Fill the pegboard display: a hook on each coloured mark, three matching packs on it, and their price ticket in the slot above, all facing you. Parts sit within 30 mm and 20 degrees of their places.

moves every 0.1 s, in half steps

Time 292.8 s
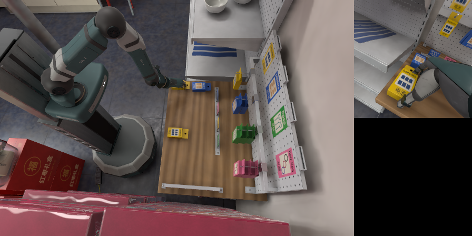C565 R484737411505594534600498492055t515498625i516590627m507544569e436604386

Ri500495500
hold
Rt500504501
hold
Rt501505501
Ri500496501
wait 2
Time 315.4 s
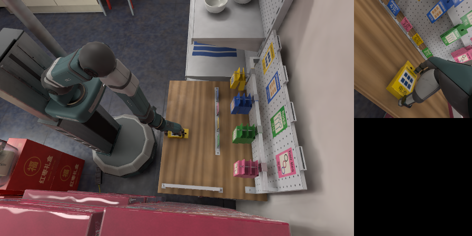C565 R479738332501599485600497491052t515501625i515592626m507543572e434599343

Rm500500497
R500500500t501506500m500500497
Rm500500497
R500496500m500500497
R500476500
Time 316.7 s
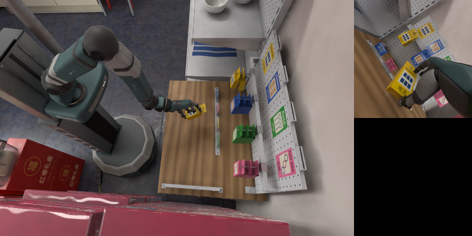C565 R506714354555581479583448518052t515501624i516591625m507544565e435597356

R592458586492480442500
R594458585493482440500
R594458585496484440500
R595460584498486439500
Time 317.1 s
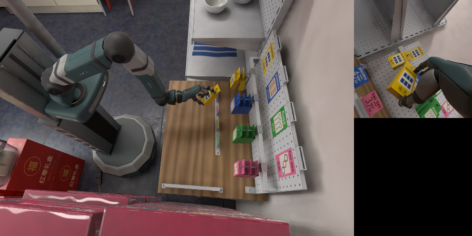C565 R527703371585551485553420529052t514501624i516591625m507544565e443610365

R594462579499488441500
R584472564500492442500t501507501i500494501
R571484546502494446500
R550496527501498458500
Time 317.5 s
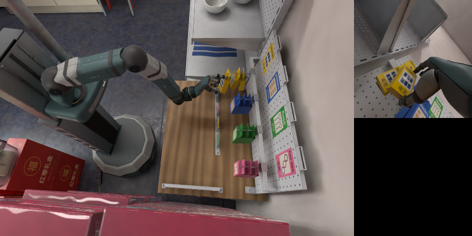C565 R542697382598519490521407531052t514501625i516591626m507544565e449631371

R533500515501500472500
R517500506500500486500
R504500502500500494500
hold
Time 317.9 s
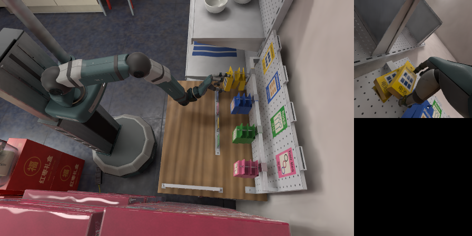C565 R547697384599506490509405531052t515501625i516591626m507544565e450641372

hold
R509502497503498500500
R517504495508496500500
R521506496
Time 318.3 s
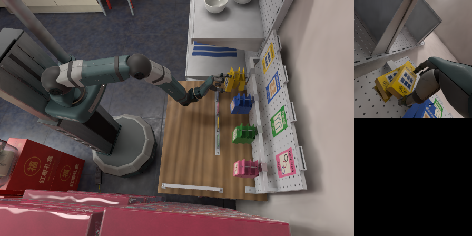C565 R549697384599506492508404528052t515501625i516591626m507544565e451643372

R520506498
R518506499
R517506498
R516506499
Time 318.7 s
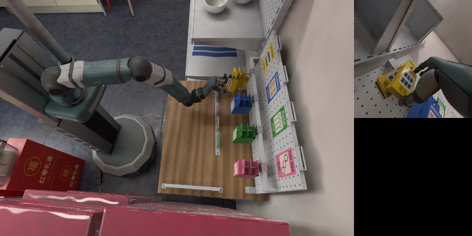C565 R552698384599506491508404527052t515501625i515591626m507544565e451646371

R511506498
R510502499
R510502499
R507502499499500501500
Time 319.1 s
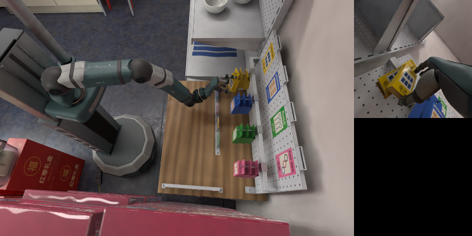C565 R555699384599506491508404527052t515501625i515592626m507544565e451649371

hold
R500500500
R500500500500500500500
Rt500504500i500495500
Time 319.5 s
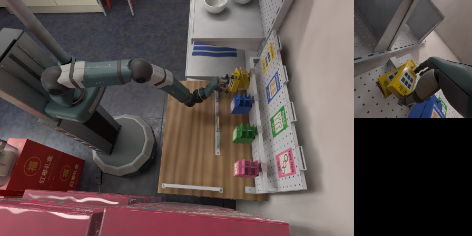C565 R555699384599506491508404527052t515502625i515592626m507544565e451649371

Rt500501500i500498500
Rt500499500i500501500
Rt500497500i500503500
Rt500495500i500505500
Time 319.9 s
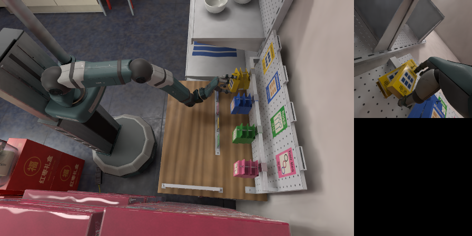C565 R555699384599506491508404527055t515499625i515594625m507544565e451649371

Rt500491499i500507500m500499504
Ri500507499m500500506
Rm500499507
Rm500500505
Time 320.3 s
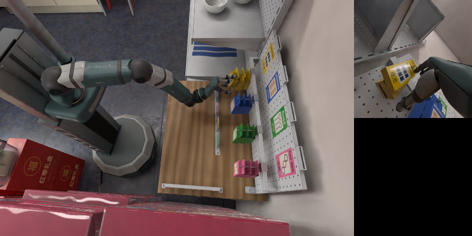C565 R555699384599506491508404527065t515492624i515600625m507544570e451649371

Rm500500504
hold
hold
hold
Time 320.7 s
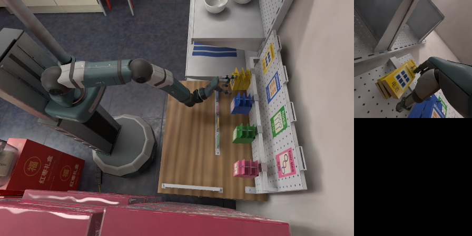C565 R555699384599506491508404527065t515491624i515599626m507544574e451649371

hold
hold
hold
R497500500
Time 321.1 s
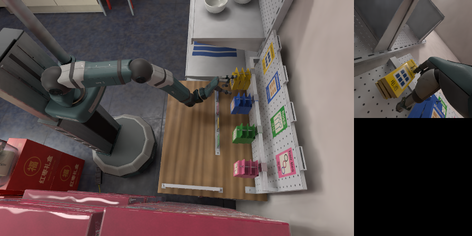C565 R555699384599506491508404527065t515491624i515599626m507544574e451649371

R484500501
R469500502
R450500503500498500500
R440500504
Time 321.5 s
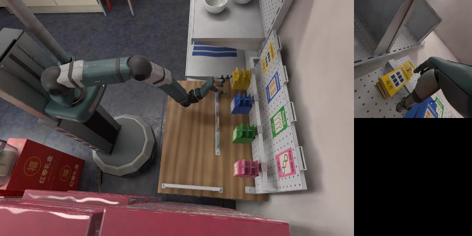C565 R547699384599507492509404527065t515491624i515598626m507544574e451645372

R457500504
hold
R500498500
hold
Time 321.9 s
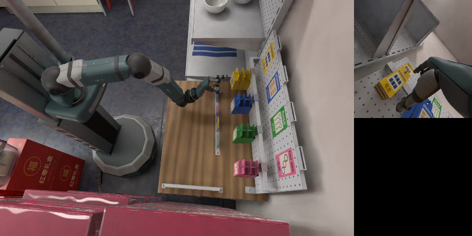C565 R544699384599506492508404528065t515491624i515598626m507544574e450642372

hold
R499492499e500494500
R500480500e500480500
R500462500e500464500
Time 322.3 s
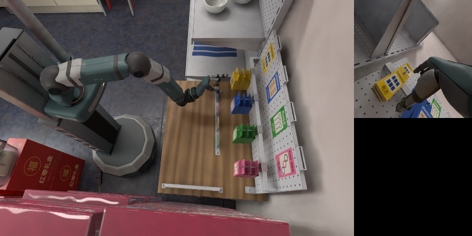C565 R544696384599506492508404528065t515491624i515598626m507544574e450640372

R500450500e500452500
R499448499e500448500
R499452499e500450500
R500454500e500454500
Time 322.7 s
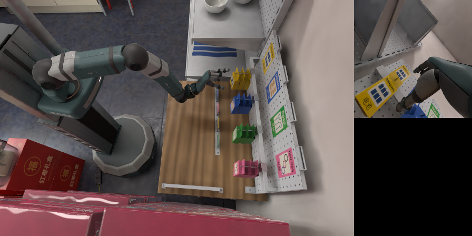C565 R543686384599506492508404528065t515491624i515598626m507544574e450630372

R500456500e500456500
R500456500e500456500
R500456500e500456500
R500456500e500456500
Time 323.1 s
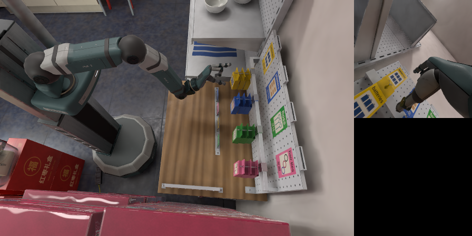C565 R544678384599506492508404528065t515491624i515598626m507544574e450621372

R500456500e500458500
R500462500e500462500
R500474500e503476500
hold
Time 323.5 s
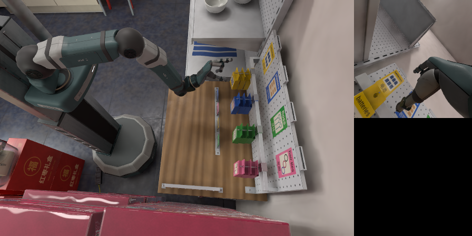C565 R544670384599506492508404528065t515491624i515598626m507544574e450613372

hold
hold
hold
hold
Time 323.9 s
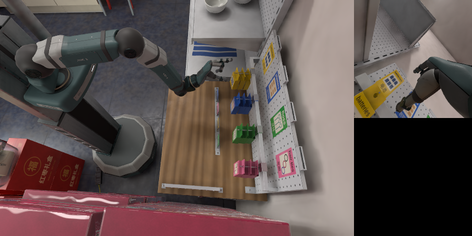C565 R544670384599506492508404528065t515491624i515598626m507544574e450613372

R481512504504496513500t500511501i500495500
R460530510509492527500t500515501i500492500
R441546517514488544500
R430554519518486554500t500510500
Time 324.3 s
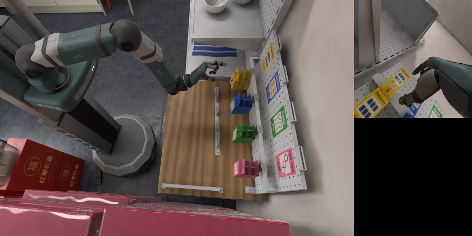C565 R535678387596528500528407522047t515505625i515590626m507544574e450606373

R424560522521488560500t500510500i500495499
R423564523519490561500t500511499i500492499
R431566523519494561500t500510500i500491500
R440566524519496564500t500509500i500490500
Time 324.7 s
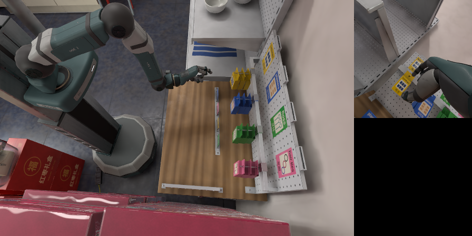C565 R519693392575565512564424512031t515517624i515582626m507544574e447594375

R447568522521500566500t500509500i500488500
R450568522518502566500t500509500i500487500
R453570523516506564500t500509500i500487500
R453570523514508564500t501502499i501495499
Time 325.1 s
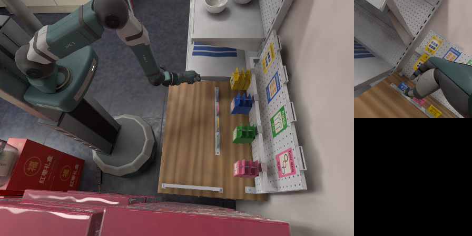C565 R507708397539590521591459502014t515527625i515567626m507544574e444587378

R455568523512510563500t501514497i502484496m500500498
R460564521510512557500t500502499i500495499m499500500
R467552517506510547500t501513497i502485496m500500498
R476536512502508534500t499497502i499505502m500500501
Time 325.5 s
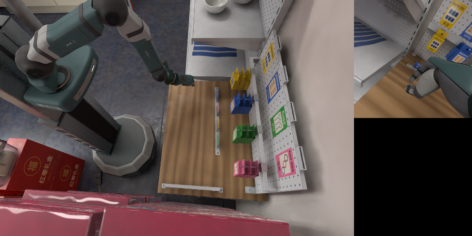C565 R498721401507597525600495494000t516535622i517555623m506544573e443587381

R486518505501504518500t500506499i501495499m500500499
Rt499494502i498509503m500500502
hold
R500500500500500500500m500500501
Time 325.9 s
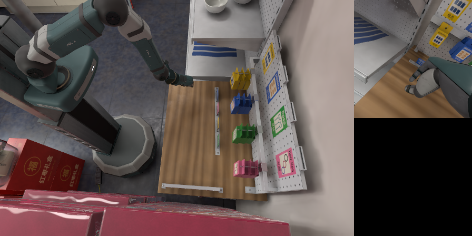C565 R497722402502597525600500493006t515532624i515562626m507544574e443587381

B501500500
B508500500
B522500500
R504500499 B538500500
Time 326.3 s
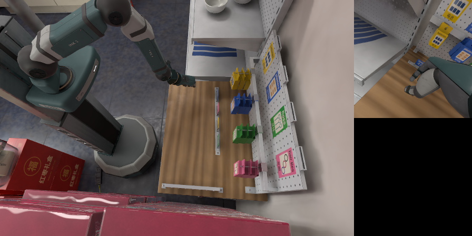C565 R502722400502597525600500493008t515530624i515563626m506544574e447587380

B551500500
B558500500
B560500500
B557500500
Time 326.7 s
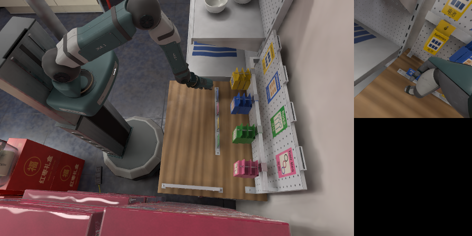C565 R526722395502597525600500493008t515530624i515563626m506544574e469587375

B549500499
B537500499
B520500500
hold
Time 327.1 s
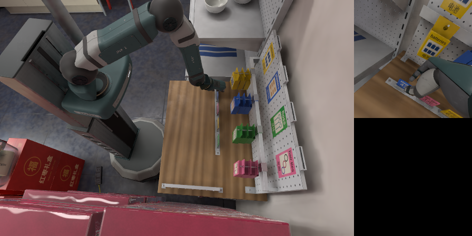C565 R539722392502597525600500492008t515530624i515563626m506544574e484587372

hold
hold
hold
R501502499
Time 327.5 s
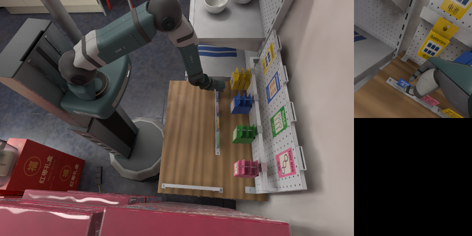C565 R538722392502597525600500493008t515530624i515563626m506544574e484587372

hold
hold
hold
R517504495
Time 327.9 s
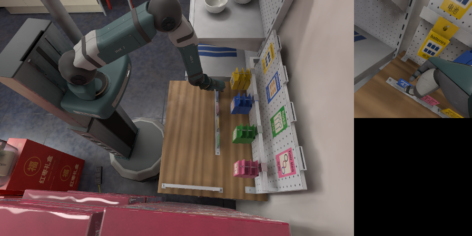C565 R538722392502597525600500492008t515530624i515563626m506544574e484587372

R530508491497500500500
R524512491
R510512496
R501508499
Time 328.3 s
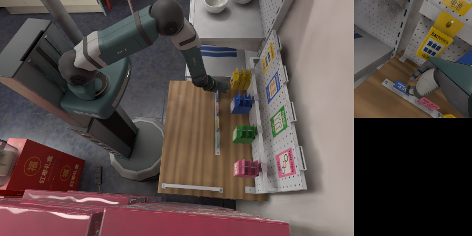C565 R542724391502597524600500492008t515530624i515563626m506544574e485590371

hold
hold
hold
R500516500t500506500i501493500
R499532501
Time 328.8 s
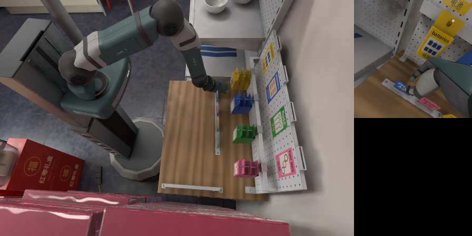C565 R542726391502597524600500492007t515531624i515562626m506544574e486592371

R499538501t500506500i501493500
R500532500t500505500i501493499
R501520499t500505500i501494499
R500514500t500505500
